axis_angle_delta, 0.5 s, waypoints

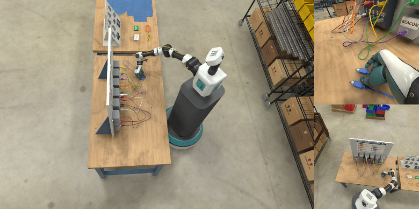R 262 -540 17, -10 64 -77, 99 16 1, 16, tips 14 25 125, 15 69 125, 7 44 74, -10 40 66, -21 39 60. Base. Camera 1136 429 1968, -37 -29 -88, -77 62 12

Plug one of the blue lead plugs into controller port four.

position: 0.0 0.1 -0.1; rotation: -0.24 0.74 0.63 0.4; gripper: 0.6; thumb: 0.1 0.7 -0.1; index: 0.0 -0.6 0.0; middle: 0.0 0.0 0.0; ring: 0.0 0.0 0.0; little: 0.0 0.0 0.0
base: 0.0 0.0 0.0
